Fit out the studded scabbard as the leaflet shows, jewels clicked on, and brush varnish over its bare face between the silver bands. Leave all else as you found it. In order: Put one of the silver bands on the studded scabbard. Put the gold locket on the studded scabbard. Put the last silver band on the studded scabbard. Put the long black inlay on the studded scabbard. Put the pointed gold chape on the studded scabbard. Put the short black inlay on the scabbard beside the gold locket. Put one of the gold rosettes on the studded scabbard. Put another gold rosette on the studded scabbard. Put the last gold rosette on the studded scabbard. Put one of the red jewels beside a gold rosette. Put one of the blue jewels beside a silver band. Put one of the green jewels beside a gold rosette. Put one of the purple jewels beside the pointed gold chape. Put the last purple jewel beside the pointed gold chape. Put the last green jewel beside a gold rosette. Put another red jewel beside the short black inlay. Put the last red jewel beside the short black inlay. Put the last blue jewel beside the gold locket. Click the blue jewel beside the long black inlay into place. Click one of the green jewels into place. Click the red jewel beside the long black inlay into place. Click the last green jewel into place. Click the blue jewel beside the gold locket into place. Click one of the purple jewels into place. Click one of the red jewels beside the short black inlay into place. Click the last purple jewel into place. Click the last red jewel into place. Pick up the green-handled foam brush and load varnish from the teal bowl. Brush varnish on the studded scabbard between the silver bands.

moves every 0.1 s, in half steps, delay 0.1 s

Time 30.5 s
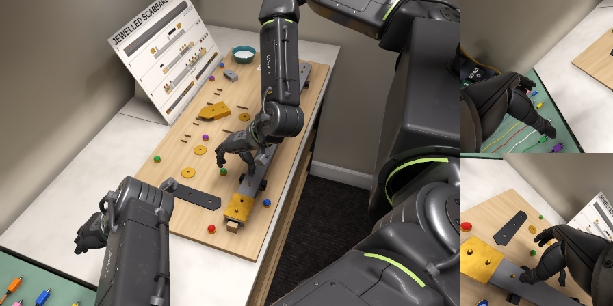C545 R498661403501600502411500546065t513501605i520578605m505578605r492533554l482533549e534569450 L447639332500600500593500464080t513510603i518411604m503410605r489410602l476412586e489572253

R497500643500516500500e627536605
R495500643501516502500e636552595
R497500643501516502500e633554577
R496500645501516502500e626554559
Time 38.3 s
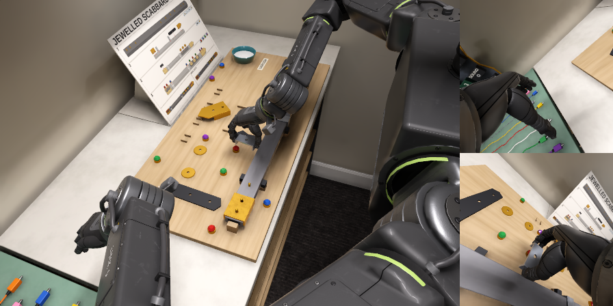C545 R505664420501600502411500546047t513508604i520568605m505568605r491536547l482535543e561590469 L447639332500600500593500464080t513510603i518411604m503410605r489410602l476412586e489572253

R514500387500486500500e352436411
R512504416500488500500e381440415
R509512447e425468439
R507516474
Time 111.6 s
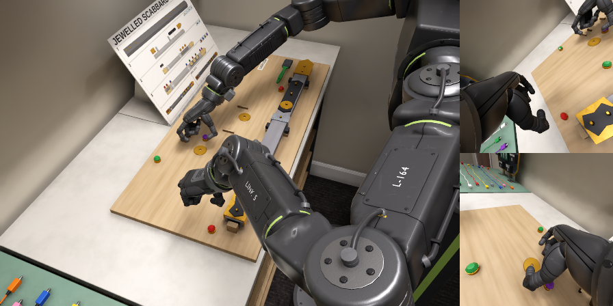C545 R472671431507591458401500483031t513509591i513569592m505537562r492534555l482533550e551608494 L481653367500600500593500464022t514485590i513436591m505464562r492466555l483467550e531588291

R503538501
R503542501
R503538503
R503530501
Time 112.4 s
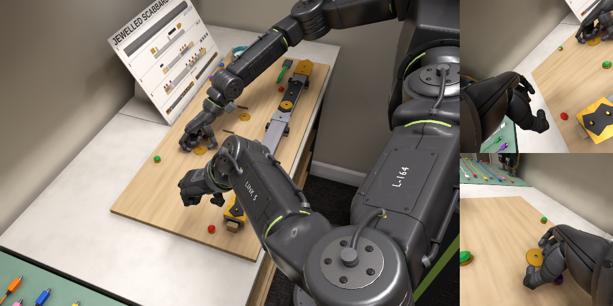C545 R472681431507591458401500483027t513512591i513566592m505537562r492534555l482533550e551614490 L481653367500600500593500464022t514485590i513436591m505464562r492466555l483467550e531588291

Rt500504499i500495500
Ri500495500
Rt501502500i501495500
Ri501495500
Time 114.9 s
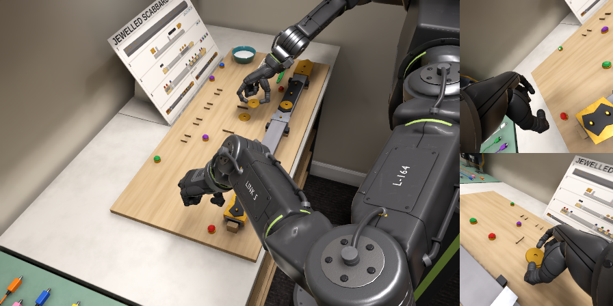C545 R515665467492591459402500518020t514517591i515560592m505537553r492536547l482535543e601603527 L481653367500600500593500464022t514485590i513436591m505464562r492466555l483467550e531587291

R610502586499522498500
R600500577499520498500
R584500562499516498500
R563500546499512498500
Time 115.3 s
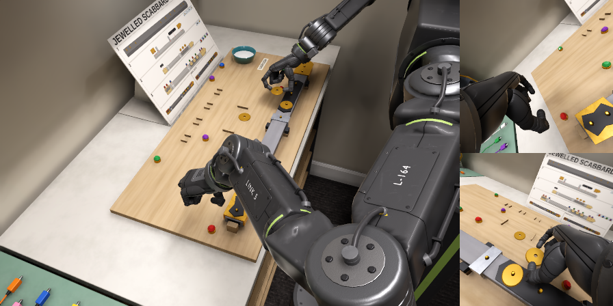C545 R533665481487591460405500531020t514517591i515560592m505537553r492536547l482535543e621595528 L481653367500600500593500464022t514485590i513436591m505464562r492466555l483467550e531587291

R539502530499508498500
Rt500504498i500493497
R508500505t500502498i500495498m500500501
Rm500500502r500500501l501500501
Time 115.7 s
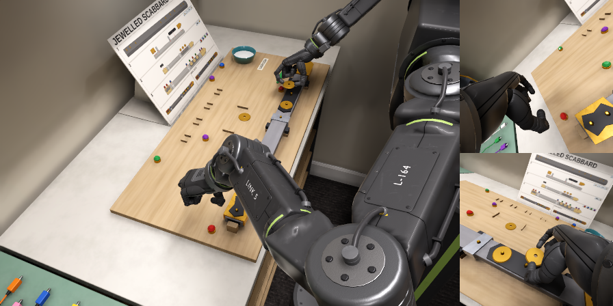C545 R539665486486591460406501535020t514517591i514560592m505537553r492536547l482535543e626592528 L481653367500600500593500464022t514485590i513436591m505464562r492466555l483467550e531587291

Rr500499501
Rm500500502r500499502
hold
R502500499
R501502497
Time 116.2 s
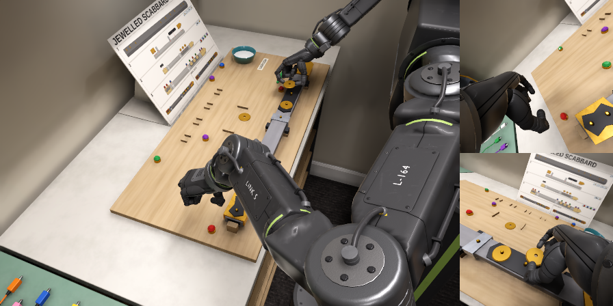C545 R539665486486591460406501535020t514517590i514560592m505537555r492535549l482535544e626592528 L481653367500600500593500464022t514485590i513436591m505464562r492466555l483467550e531587291

R504504494499500503500
R505506492500500504500
R507506491
R505506492500502504500
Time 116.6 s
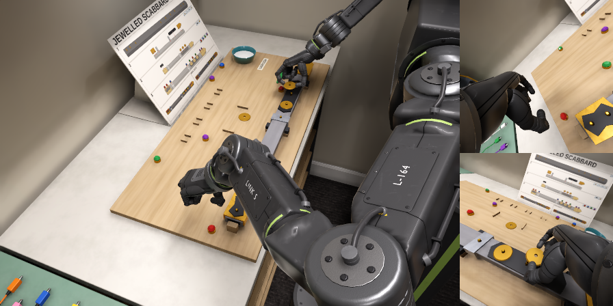C545 R539666485485590460406500535020t514517590i514560592m505537556r492535549l482535544e626592528 L481653367500600500593500464022t514485590i513436591m505464562r492466555l483467550e531587291

R505506492498502505500
R505508492
R505506492498500505500
R507508491498500505500
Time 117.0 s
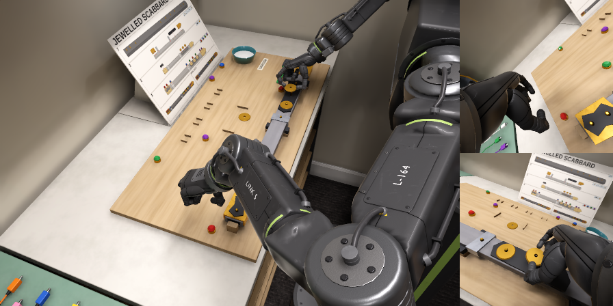C545 R540667484482590459407498536020t514517590i514560592m505537556r492535549l482535544e626593528 L481653367500600500593500464022t514485590i513436591m505464562r492466555l483467550e531587291

R506506489498500505500
R505508492
R504508494
R501508497
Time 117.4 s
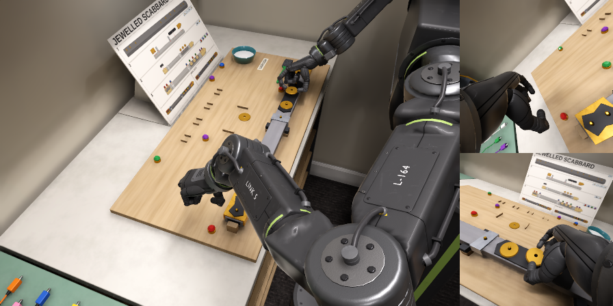C545 R541669482480589458407496536020t514517590i514560592m505537556r492535549l482535544e626594528 L481653367500600500593500464022t514485590i513436591m505464562r492466555l483467550e531587291

R502508499
R502508499
R503510501
R502510499
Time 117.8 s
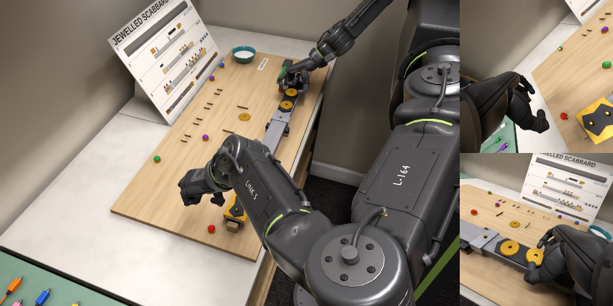C545 R540670482480589458407496536020t514517590i514560592m505537556r492535549l482535544e626595528 L481653367500600500593500464022t514485590i513436591m505464562r492466555l483467550e531587291

R502512499
R502510499
hold
hold
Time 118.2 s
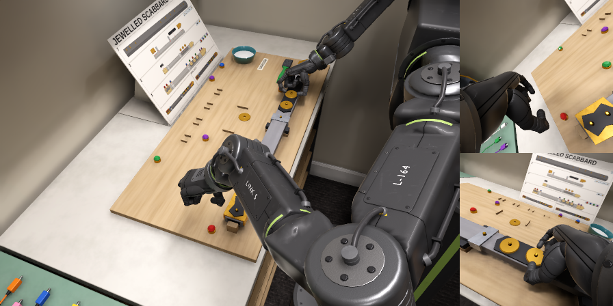C545 R541672482480589458407496536020t514517590i514560592m505537556r492535549l482535544e625596527 L481653367500600500593500464022t514485590i513436591m505464562r492466555l483467550e531587291

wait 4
R499500498
hold
hold
R502500499t499502499l500499501
hold
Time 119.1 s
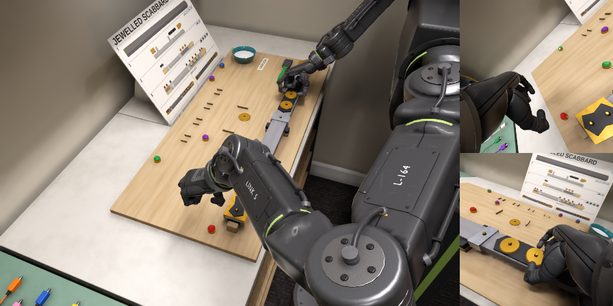C545 R540672482480589458407496536020t514517591i514560592m505537556r492535549l482534545e625596527 L481653367500600500593500464022t514485590i513436591m505464562r492466555l483467550e531587291

hold
Rt499501500i500497499
R502502499t500500499i500499500l500501499
Rt500499500i500501500
Rt500498500i500502500
Rt500497500i500503500
R502498499t500496500i500504500
R502488499t497492501i499507499m500499503r500500502l501499502
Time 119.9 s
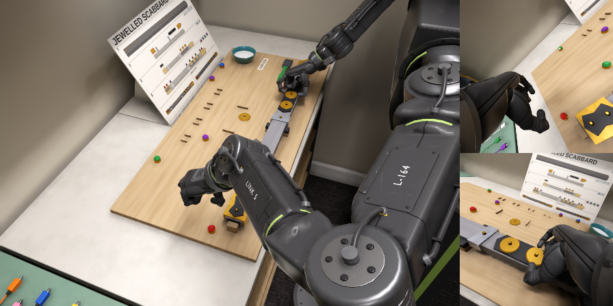C545 R540672482480589458407496536023t514514590i514563592m505537556r492535550l482535544e625596527 L481653367500600500593500464022t514485590i513436591m505464562r492466555l483467550e531587291

R499472498t499495500m500499504l500499503
R484450493500490500500t499498500m500500505l500500503
R466434485500478500500r500500502l500500502
R435444471501458497500m500500503
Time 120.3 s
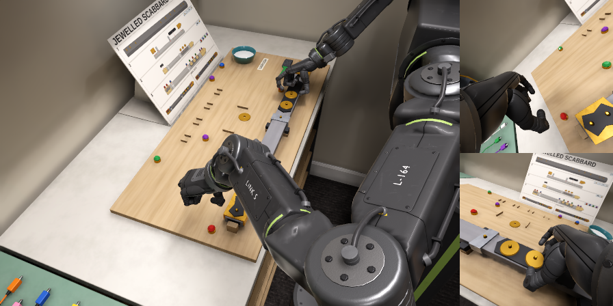C545 R539667481481589458406496534031t513509591i513569591m505537560r492535552l482534547e625594528 L481653367500600500593500464022t514485590i513436591m505464562r492466555l483467550e531587291

R407462459503442497500r500500502l500500501e397504510
R386480450503430497500l500500501
R377490449504424499500r500500502l500500501
R377498449506424498500
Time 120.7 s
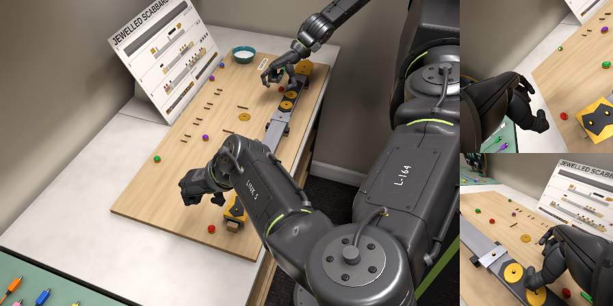C545 R527662476495589455400498507031t512509591i513569591m505536562r492535554l482534548e612595529 L481653367500600500593500464022t514485590i513436591m505464562r492466555l483467550e531587291

R384506450506428500500r500499501
R411524457503444501500
R441542469501462502500l501499501
R472548483
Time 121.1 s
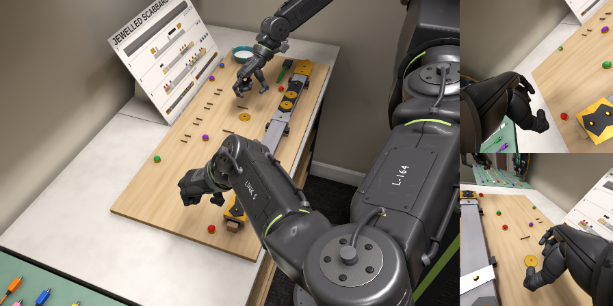C545 R508663468514591460406500467031t512509591i513569591m505536562r492534555l482534549e586596524 L481653367500600500593500464022t514485590i513436591m505464562r492466555l483467550e531587291

R492542495501492502500
R502526499
hold
hold
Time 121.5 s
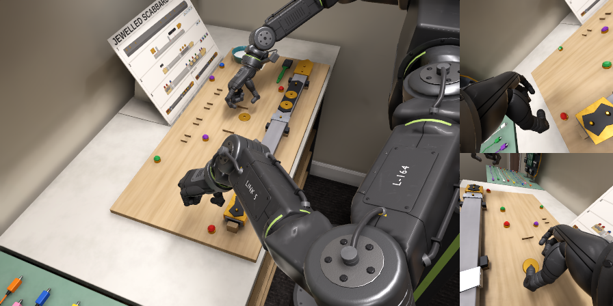C545 R504670466517591461409500458031t512509591i513569591m505536562r492534555l483533550e580602521 L481653367500600500593500464022t514485590i513436591m505464562r492466555l483467550e531587291

hold
hold
R500512500
R500524500
R500542500499500498500
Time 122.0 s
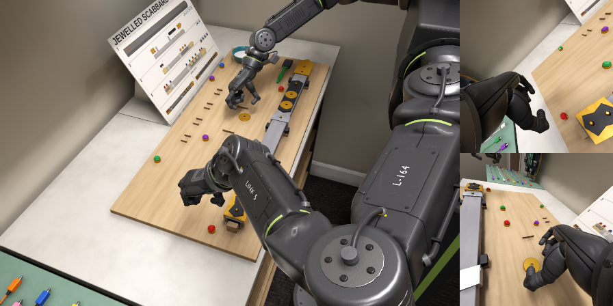C545 R504671466517591462409500459031t512509591i513569591m505536562r492534555l483533550e580603521 L481653367500600500593500464022t514485590i513436591m505464562r492466555l483467550e531587291

R502548499
R502544499
R502534499t500502500i500497501
R502520499t501505500i501495501
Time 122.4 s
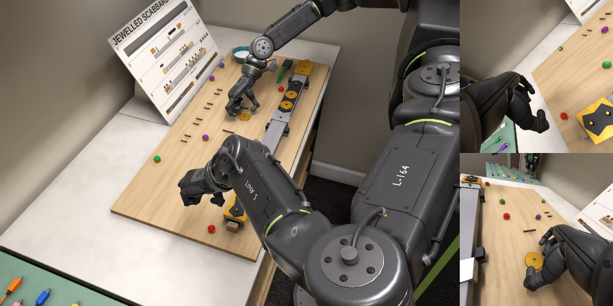C545 R504679466518590461409500458031t512509591i513569591m505536562r492534555l483533550e579607519 L481653367500600500593500464022t514485590i513436591m505464562r492466555l483467550e531587291

R502510499i501495500
Rt501505500i501495500
Ri500495500
Rt500503500i500495500
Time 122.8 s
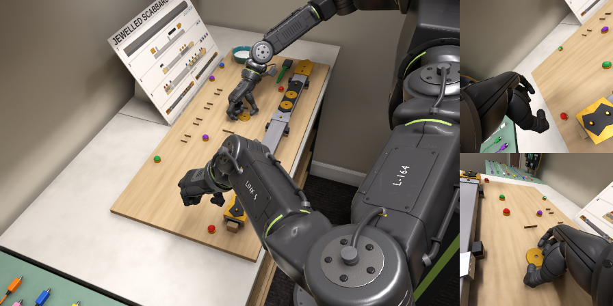C545 R504681466518590461409500459023t513515591i514563592m505536562r492534555l483533550e579609518 L481653367500600500593500464022t514485590i513436591m505464562r492466555l483467550e531587291

Ri500495500
Rt499498499i500499499
Rt500501499i501497498m500500499r500500499l500500499
Rt500503499i501497498m500500497r500500498l500500498
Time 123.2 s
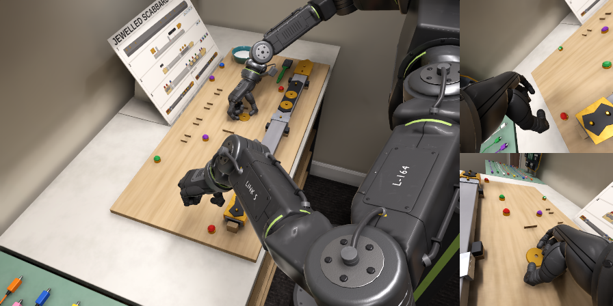C545 R504681466518590461409500459021t513515591i514560592m505536562r492534555l483533550e579609518 L481653367500600500593500464022t514485590i513436591m505464562r492466555l483467550e531587291

R503500501r500500497
Rt500505499i500495499m500500497l500500498
Ri500494499m500500497r500500498l500500498
R502494499r500500498
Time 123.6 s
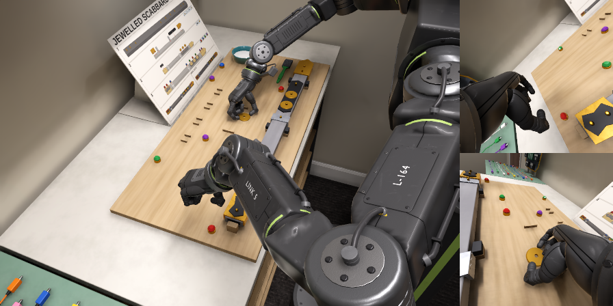C545 R504681466518590461409500459020t514516591i514560591m505537559r492534553l482533548e579609518 L481653367500600500593500464022t514485590i513436591m505464562r492466555l483467550e531587291

R502482499t500505498i501493498m500500497r500500498l501501498
R503460501i501494498r500500498
R506434504t500502499i501495499m500500498r500501498l500501498e510456520
R522420517500504500500m500501499
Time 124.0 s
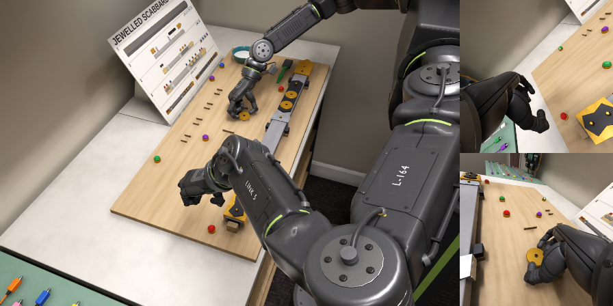C545 R504679466518590461409500459020t514516591i514560592m505537556r492534550l483534545e579608518 L481653367500600500593500464022t514485590i513436591m505464562r492466555l483467550e531587291

R546424536500508500500t500503499
R570442554500514500500i501494498r499501499
R589468569499516498500t500504498i501493497m500500499l500501499
R599486578499518498500t500505498i501492497r500501499
